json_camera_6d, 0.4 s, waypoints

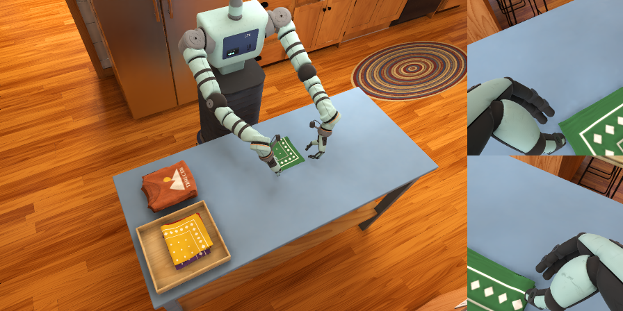R 198 49 1423, 23 8 97, 40 90 -17, 23, tips 13 21 104, 17 57 106, 3 57 106. L 359 -14 1480, -56 38 73, -40 -90 17, 24, tips 13 -21 104, 18 -57 106, 3 -57 105. Base. Camera 2098, 3 -57 -82
{"right": {"position": [0.198, 0.049, 1.423], "rotation": [0.889, -0.423, -0.176, 0.396, 0.903, -0.170], "gripper": 0.023, "thumb": [0.013, 0.021, 0.104], "index": [0.017, 0.057, 0.106], "middle": [0.003, 0.057, 0.106]}, "left": {"position": [0.359, -0.014, 1.480], "rotation": [-0.724, 0.199, -0.661, -0.400, -0.901, 0.166], "gripper": 0.024, "thumb": [0.013, -0.021, 0.104], "index": [0.018, -0.057, 0.106], "middle": [0.003, -0.057, 0.105]}, "base": [0.000, 0.000, 0.000]}

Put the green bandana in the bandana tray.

{"right": {"position": [0.189, 0.037, 1.407], "rotation": [0.885, -0.443, -0.147, 0.410, 0.888, -0.210], "gripper": 0.033, "thumb": [0.013, 0.016, 0.104], "index": [0.017, 0.062, 0.106], "middle": [0.003, 0.062, 0.106]}, "left": {"position": [0.365, -0.030, 1.466], "rotation": [-0.730, 0.193, -0.656, -0.399, -0.899, 0.179], "gripper": 0.033, "thumb": [0.013, -0.016, 0.104], "index": [0.018, -0.062, 0.106], "middle": [0.003, -0.062, 0.105]}, "base": [0.000, 0.000, 0.000]}
